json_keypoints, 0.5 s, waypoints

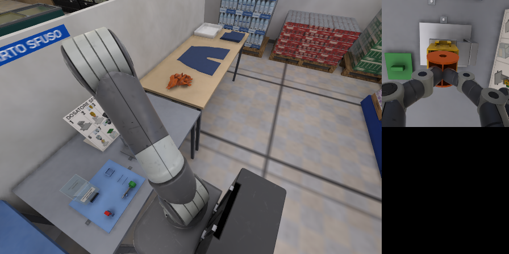R 565 -182 248, 0 12 -99, 100 9 1, 0, tips 0 -15 175, 30 97 176, 0 5 176, -30 94 176. Camera -20 93 908, 32 -53 -79, -85 -52 0
{"arm": {"points": [564.2, -196.7, 367.4, 554.6, -183.2, 248.1, 574.5, -181.4, 248.4], "thumb": [0.0, -15.4, 174.7], "index": [30.3, 97.0, 175.8], "middle": [0.0, 5.0, 175.8], "ring": [-30.3, 94.4, 176.2]}}

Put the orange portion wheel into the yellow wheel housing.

{"arm": {"points": [563.0, -200.7, 359.0, 554.3, -186.7, 239.7, 574.2, -184.8, 240.2], "thumb": [0.0, -8.8, 172.1], "index": [30.3, 97.3, 175.7], "middle": [0.0, -4.8, 171.6], "ring": [-30.3, 94.0, 176.4]}}
